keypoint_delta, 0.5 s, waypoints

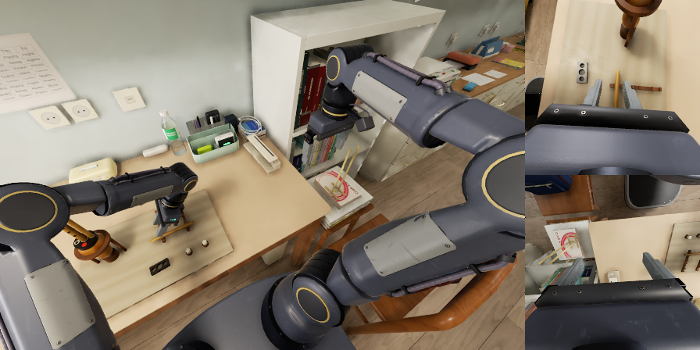R 169 378 412, 0 100 0, -87 0 -49, 110. L -347 618 302, -52 80 -30, -49 0 87, 38. Base. Camera 1479, 0 76 65, 100 0 0

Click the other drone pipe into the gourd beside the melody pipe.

R500500500 L514540523486484489481484496 B500500500
